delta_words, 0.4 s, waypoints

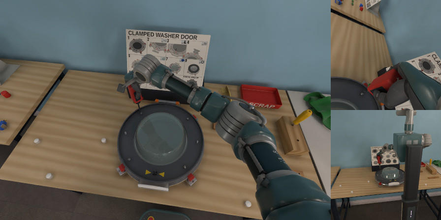R -131 556 485, 5 100 4, -69 1 72, 34, tips 29 23 124, 21 73 126, 3 70 125, -12 65 121, -27 88 110. Base. Camera 1605, 0 82 57, 100 0 0

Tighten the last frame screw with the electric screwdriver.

R right 2 down 6 near 2 cw 1 close 15t496527492i499480495m501492498r500500500l500501500 B500500500
